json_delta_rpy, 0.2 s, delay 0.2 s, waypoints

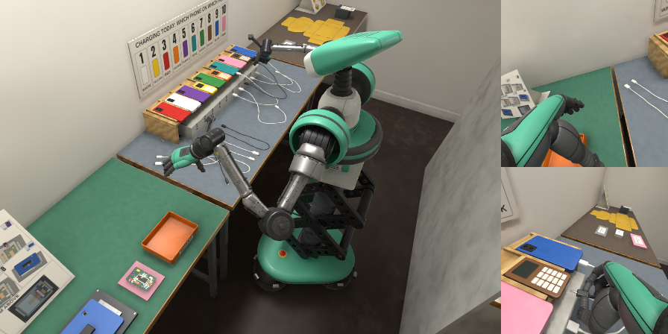R 634 -533 114, 44 1 -90, 2 -100 0, 1, tips 17 35 106, 19 57 108, 7 45 63, -10 43 56, -22 42 51. L 436 428 203, 7 -16 -98, -91 -42 0, 96, tips 15 12 123, 21 -106 124, 4 -106 125, -13 -107 122, -28 -104 102. Base. Camera -71 1033 1014, 28 -64 -72, -89 -46 6

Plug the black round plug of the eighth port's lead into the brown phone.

{"right": {"position": {"x": 6.6, "y": -0.3, "z": -0.2}, "rotation": {"roll": -0.6, "pitch": 0.3, "yaw": -4.6}, "thumb": {"thumb_x": 2.5, "thumb_y": 16.3, "thumb_z": -9.6}, "index": {"index_x": 3.0, "index_y": -16.0, "index_z": -10.2}, "middle": {"middle_x": 0.0, "middle_y": 0.0, "middle_z": -0.1}, "ring": {"ring_x": -0.2, "ring_y": 0.4, "ring_z": -0.3}, "little": {"little_x": 0.6, "little_y": -0.4, "little_z": 1.0}}, "left": {"position": {"x": 0.0, "y": 0.1, "z": 0.3}}, "base": {"forward": 0.0, "left": -0.1, "turn_left": 0.0}}
